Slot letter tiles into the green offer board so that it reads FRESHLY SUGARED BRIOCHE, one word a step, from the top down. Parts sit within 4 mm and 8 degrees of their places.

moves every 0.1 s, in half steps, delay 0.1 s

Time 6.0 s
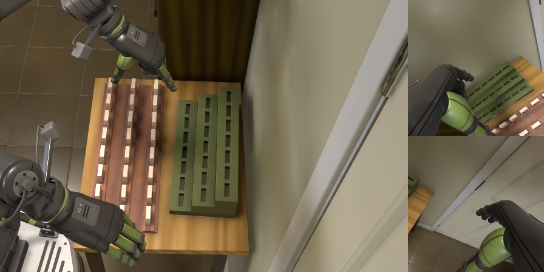C556 R470717344499600500599501487096t515488623i521606624m504606625r487607622l472604602e414694282 L482716427500600500401500513072t515512623i515394624m506456575r490460566l478461560e440697500

R498458501e500460500 L498458501e502460499
R497448499e501456502 L498448501e501456497
R497450499e501458502 L498448501e501456497
R498456501e503460501 L497454499e501460497
R498460501e503460501 L497460499e502460499
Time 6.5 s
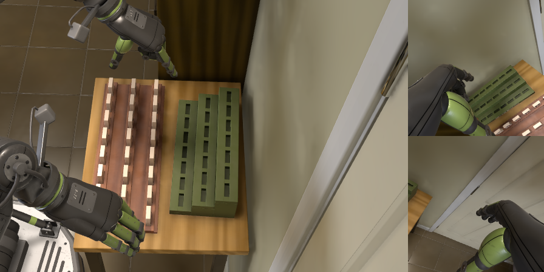C556 R470704344499600500599501487096t515488623i521606624m504606625r487607622l472604602e414682282 L482704427500600500401500513072t515512623i515394624m506456575r490460566l478461560e440686500

R498456501e500458500 L498458501e500458500
R497456499e500460500 L498456501e500460500
R496458499e500462500 L498458501e500462500
R496462501e500462500 L498462501e500462500
R498462501e500462500 L498462501e500462500
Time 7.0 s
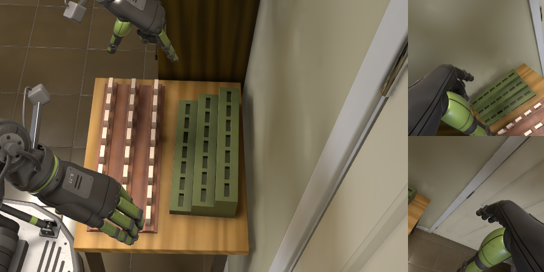C556 R470693344499600500599501487096t515488623i521606624m504606625r487607622l472604602e414671282 L482693427500600500401500513072t515512623i515394624m506456575r490460566l478461560e440674500

R498460501e502462499 L496460499e502462499
R498462501e502462499 L496462499e500462500
R498468501e499464498 L498468501e501464502
R497482499e499478498 L498480501e501478502
hold
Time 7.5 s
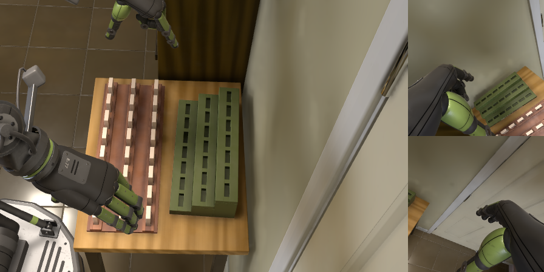C556 R470685344499600500599501487096t515488623i521606624m504606625r487607622l472604602e414661282 L482684427500600500401500513072t515512623i515394624m506456575r490460566l478461560e440665500

hold
hold
hold
hold
R498496501 E507500
E528501
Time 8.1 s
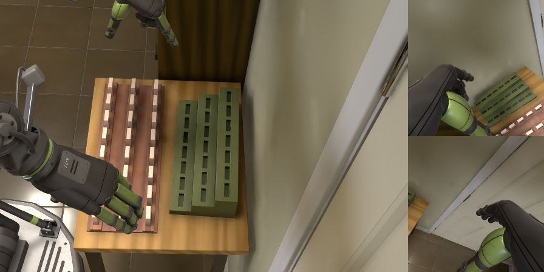C556 R470685344499600500599501487096t515488623i521606624m504606625r487607622l472604602e414661282 L482684427500600500401500513072t515512623i515394624m506456575r490460566l478461560e440665500

E560503
E592505
E613506
E616506
E601505
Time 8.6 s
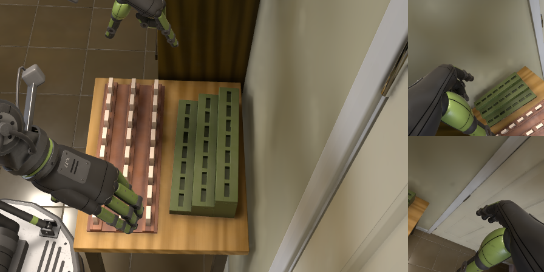C556 R470685344499600500599501487096t515488623i521606624m504606625r487607622l472604602e414661282 L482684427500600500401500513072t515512623i515394624m506456575r490460566l478461560e440665500

E570503
hold
hold
hold
hold
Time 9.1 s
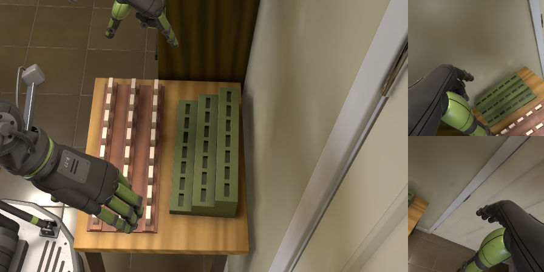C556 R470685344499600500599501487096t515488623i521606624m504606625r487607622l472604602e414661282 L482684427500600500401500513072t515512623i515394624m506456575r490460566l478461560e440665500

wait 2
L497498503t500499500i500501500
L493498512t500488502i500511502
L486504522t500488501i500513501
L479524539500498500500t500486501i500515501
L474548550t500489500i500512500
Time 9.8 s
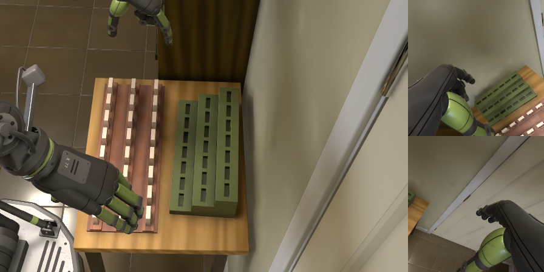C556 R470685344499600500599501487096t515488623i521606624m504606625r487607622l472604602e414661282 L480686430500600500401500513054t515501625i515407625m506456575r490460566l478461560e436667505

L471564557500496500500t500489500i500512500
L468572558500496500500t500488500i500511500
L469574556500496500500t500489500i500512500
L471576553500496500500t500490500i500512500
L472576551500496500500t500491500i500505500
